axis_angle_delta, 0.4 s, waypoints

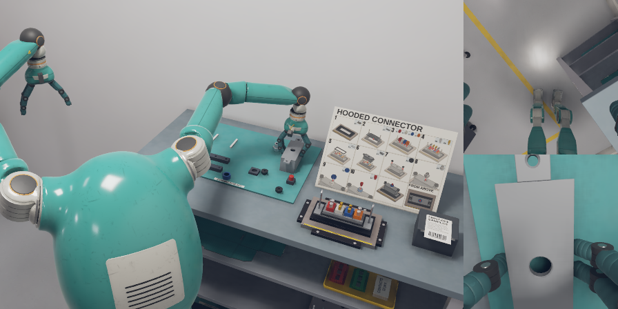R 223 -728 65, 0 0 -100, 76 65 1, 55, tips 0 -37 146, 12 35 147, -12 35 147. L 552 98 273, 0 0 -100, 0 -100 0, 126, tips 0 75 145, 12 -74 147, -12 -74 147. Base. Camera -999 208 1031, 73 -40 -55, -46 -89 4

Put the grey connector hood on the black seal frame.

right position: 0.0 0.0 0.3; gripper: 3.6; thumb: 0.0 3.0 -1.0; index: 0.0 -2.3 -0.5; middle: 0.0 -2.4 -0.5
